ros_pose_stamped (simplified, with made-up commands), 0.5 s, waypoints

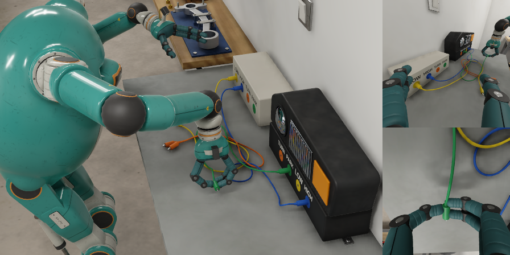R 418 -364 41, 5 -15 -99, 98 17 3, 5, tips 0 -12 129, 12 9 130, -12 11 131. L 412 195 177, 64 -74 -22, -76 -65 -2, 126, tips 0 75 145, 12 -74 147, -12 -74 147. Base. Camera 249 -1658 1097, 7 83 -55, 99 -11 -4
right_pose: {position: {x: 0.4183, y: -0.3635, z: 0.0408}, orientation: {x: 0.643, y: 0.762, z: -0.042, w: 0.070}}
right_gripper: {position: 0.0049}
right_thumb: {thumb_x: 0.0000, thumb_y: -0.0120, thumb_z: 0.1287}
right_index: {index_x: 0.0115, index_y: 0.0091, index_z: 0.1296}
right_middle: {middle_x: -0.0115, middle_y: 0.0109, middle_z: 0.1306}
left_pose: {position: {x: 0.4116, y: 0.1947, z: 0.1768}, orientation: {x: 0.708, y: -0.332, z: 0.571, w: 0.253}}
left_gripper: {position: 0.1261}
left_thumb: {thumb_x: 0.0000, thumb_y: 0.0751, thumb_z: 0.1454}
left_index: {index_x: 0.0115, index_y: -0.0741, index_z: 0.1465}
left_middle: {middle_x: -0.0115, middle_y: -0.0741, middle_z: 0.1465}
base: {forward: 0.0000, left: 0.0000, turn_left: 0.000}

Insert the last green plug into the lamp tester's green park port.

right_pose: {position: {x: 0.4335, y: -0.2946, z: 0.0739}, orientation: {x: 0.520, y: 0.843, z: 0.002, w: 0.140}}
right_gripper: {position: 0.0000}
right_thumb: {thumb_x: 0.0000, thumb_y: 0.0060, thumb_z: 0.1162}
right_index: {index_x: 0.0115, index_y: -0.0051, index_z: 0.1217}
right_middle: {middle_x: -0.0115, middle_y: -0.0061, middle_z: 0.1210}
left_pose: {position: {x: 0.4118, y: 0.1948, z: 0.1766}, orientation: {x: 0.708, y: -0.332, z: 0.570, w: 0.253}}
